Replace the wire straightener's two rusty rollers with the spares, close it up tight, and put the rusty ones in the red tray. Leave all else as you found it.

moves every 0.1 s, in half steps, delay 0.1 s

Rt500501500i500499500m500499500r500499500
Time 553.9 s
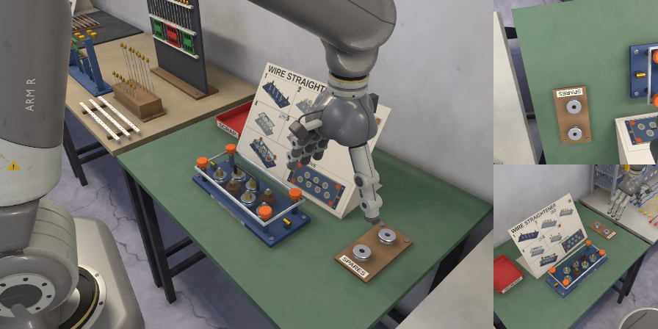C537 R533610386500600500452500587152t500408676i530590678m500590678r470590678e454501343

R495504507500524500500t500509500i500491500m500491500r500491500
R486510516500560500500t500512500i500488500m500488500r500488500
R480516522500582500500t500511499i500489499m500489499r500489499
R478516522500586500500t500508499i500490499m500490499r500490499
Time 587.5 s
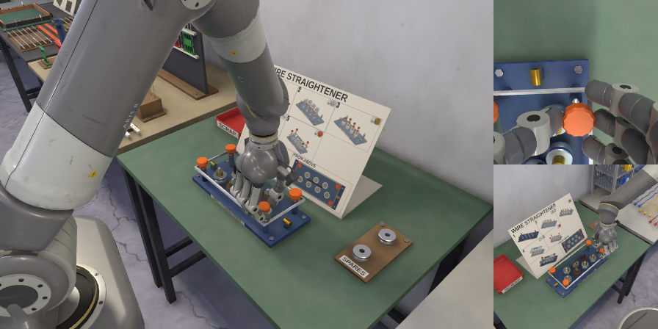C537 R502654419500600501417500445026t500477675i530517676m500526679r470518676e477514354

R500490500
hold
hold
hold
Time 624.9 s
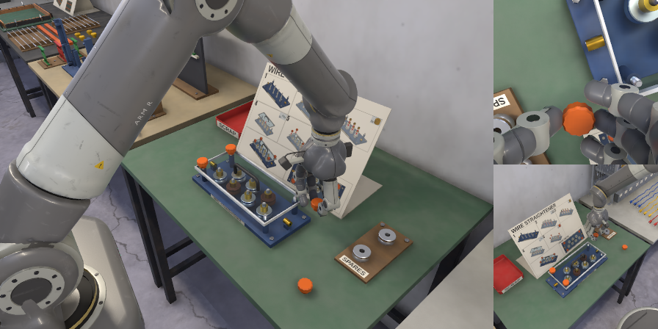C537 R535657421500600500494500600026t500476675i530516676m500526679r470517676e481523370

R509514491500612498500
R505514493500610498500
R504516496500602500500
R502530498500564500500
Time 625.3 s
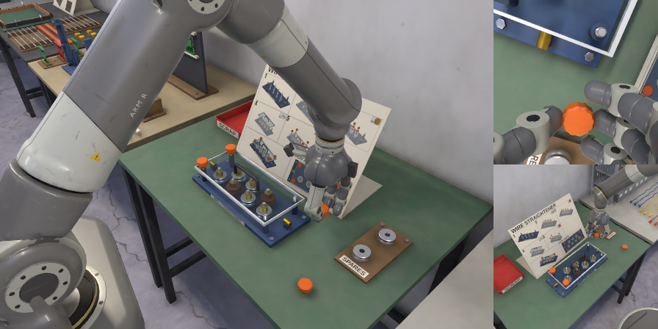C537 R537660419500600500570500571026t500476675i530516676m500526679r470517676e477525377

R500544498500522500500
R500554498
R500554500
R500540500
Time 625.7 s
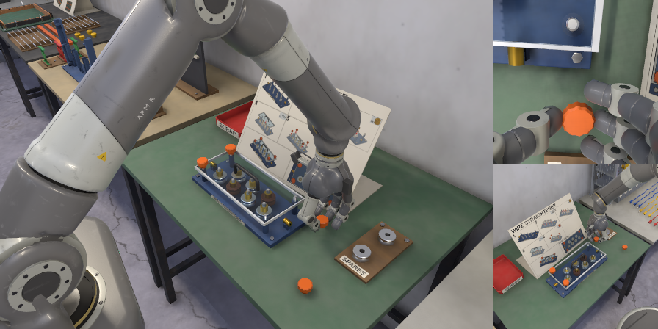C537 R537671419500600500577501564026t500476675i530516676m500526679r470517676e481531381

R500524500
R500510500
R500504500502502500500
hold
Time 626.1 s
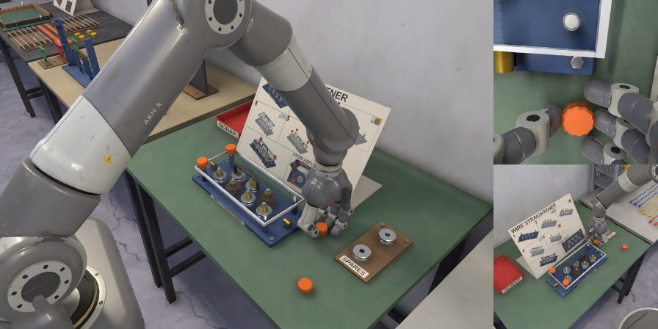C537 R537675419500600500577500564026t500476675i530516676m500526678r470517676e482532381

hold
Rt500506498m500490497
Rt500502499m500497499
Rt500499500i500501500m500501500r500501500
Rt500498500i500502500m500502500r500502500
Rt500497500i500504500m500503500r500504500
Rt500496500i500505500m500504500r500505500
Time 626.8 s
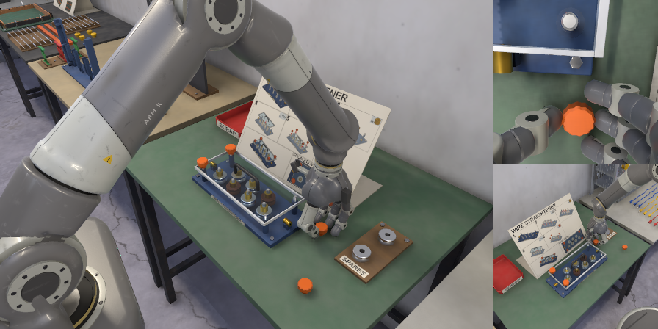C537 R537674419500600500577500563030t500475675i530517676m500528679r470518676e482532381

Rt500489500i500514501m500509499r500514501
Ri500514502m500505500r500513502
Rr500511502
Ri500506501
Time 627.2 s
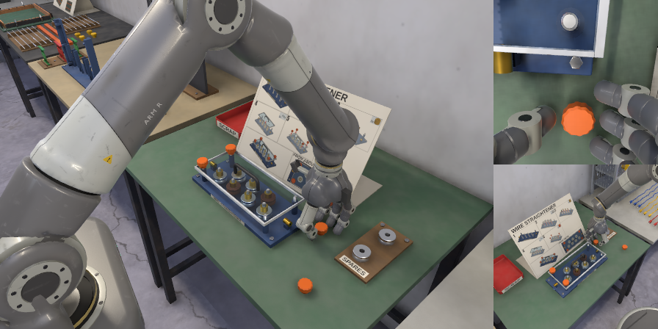C537 R537675419500600500577500563046t500466675i530530677m500535678r470530677e482532381

R500496498500502500500r500503500
R498480500500506500500i500502500
R498458502500516500500r500501500
R491436509498548500500
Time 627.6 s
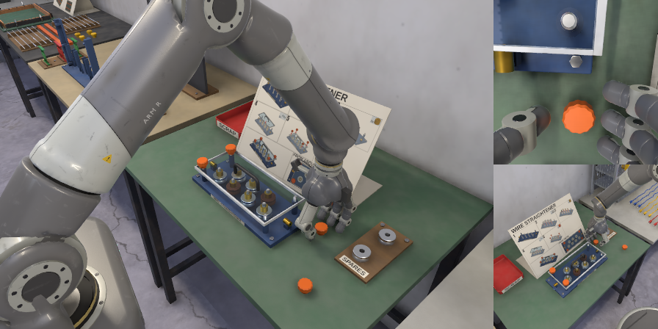C537 R537672420500600501580500561048t500463675i530534678m500535679r470534678e480530380

R482424522498580500500
R466428544500594500500
R452440559500598500500
R439456571498596500500
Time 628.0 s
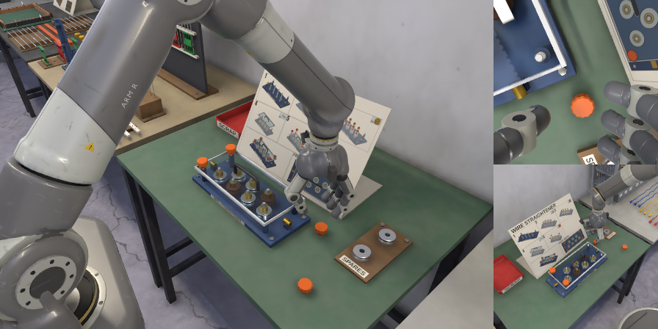C537 R531656426500600501600500505048t500463675i530534678m500535679r470534678e466523385

R432470579498592500500
R430478584500590500500
R430480584500590500500
R430480584500590500500
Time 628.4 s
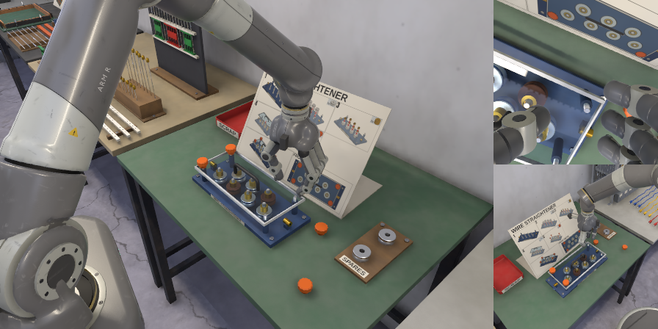C537 R517649444500600500579500438048t500463675i530534678m500535679r470534678e450524395

R430480584500590500500
R430480584500590500500
R430480584500590500500e428532542
R428480584500590500500
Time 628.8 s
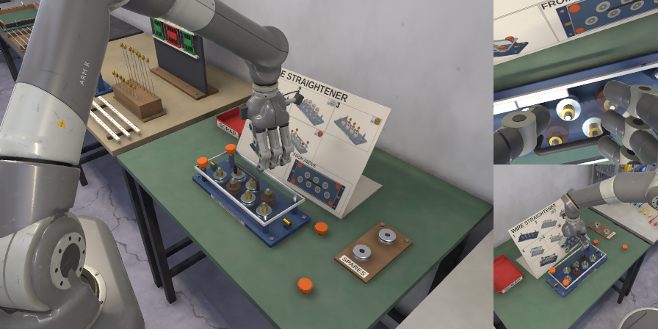C537 R501645462500600500521500402048t500463675i530534678m500535679r470534678e435530404

R426482586500590500500
R432492581502590500500
R441510570502592500500
R453528555500590500500
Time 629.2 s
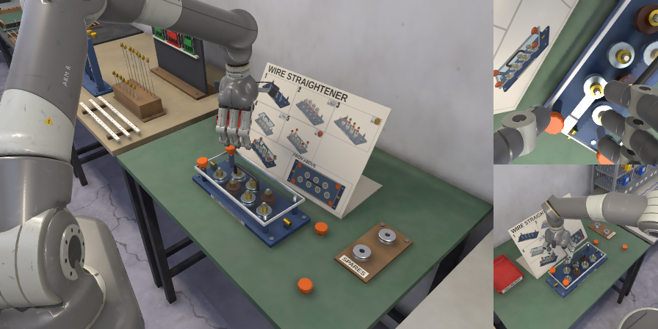C537 R485642480500600500453500412048t500463675i530534678m500535679r470534678e422540412

R471548533500582500500e463564534
R487560515502564500500e461572534
R496556504502534500500e467564528
R500544500e482546518
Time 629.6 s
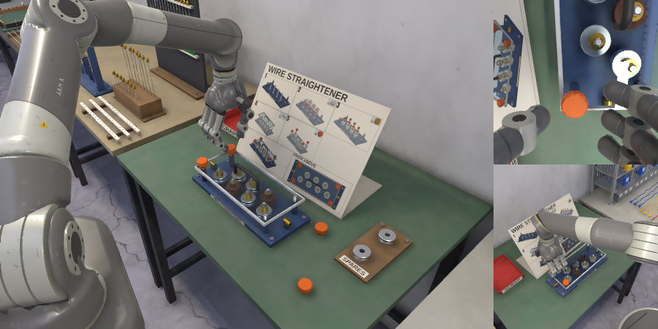C537 R479653487500600500414500450048t500463675i530534678m500535679r470534678e413555420

R502528498e493524509
R502516498
hold
hold
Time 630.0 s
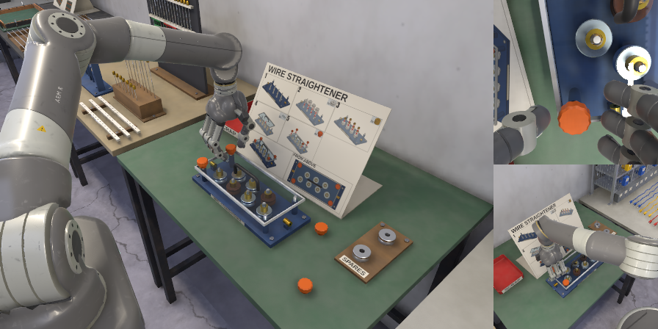C537 R479658487500600500413500451048t500463675i530534678m500535679r470534678e412559421

hold
Rt500506500i500494500m500492499r500493500
Rt500511500i500488500m500487499r500488500
Rt500511500m500487499r500488500
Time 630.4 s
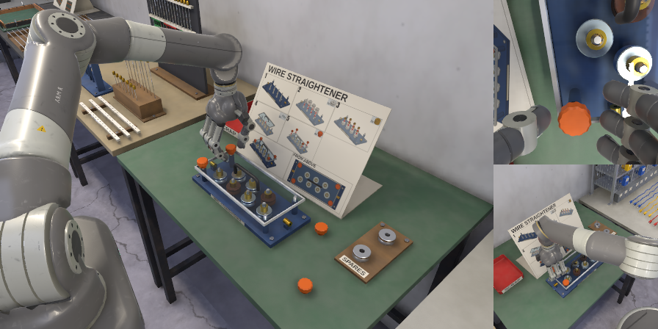C537 R479658487500600500413500450038t500467675i530530678m500529678r470529678e412558421

Rt500511500i500489500m500489500r500489500
Rt500500501i500495500m500500501r500495500
Rt500498500i500496500m500501500r500496500
Rt500505498i500500499m500496498r500499499
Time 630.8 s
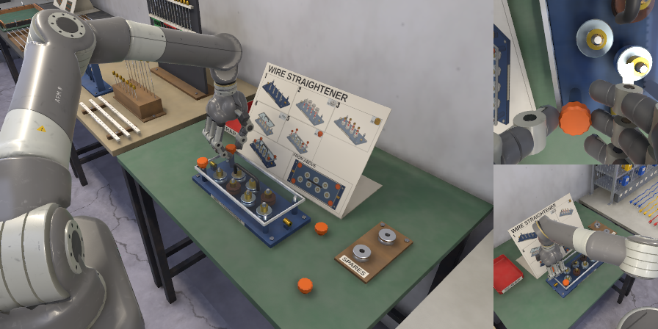C537 R480658487500600500413500450029t500472676i530520678m500524678r470519678e413558421

Rt500512496i500497498m500493497r500497498
Rt500517494i500495497m500490497r500494497
Ri500495498r500495498
R498498498500486500500t500514495
R498498498500450500500m500489497
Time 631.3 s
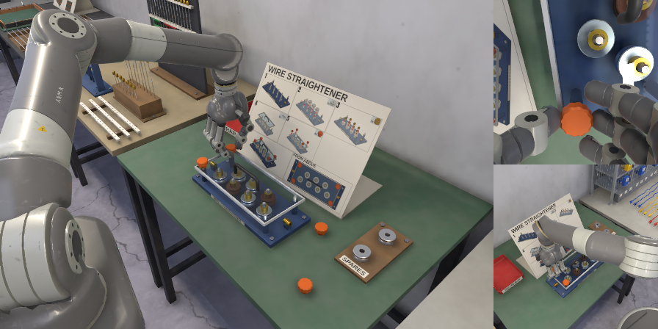C537 R480658487500600500415500447026t500475675i530515675m500524678r470514675e413558421

R498498498500418500500
R498498498500398500500
R498500498500390500500
R498498498500386500500
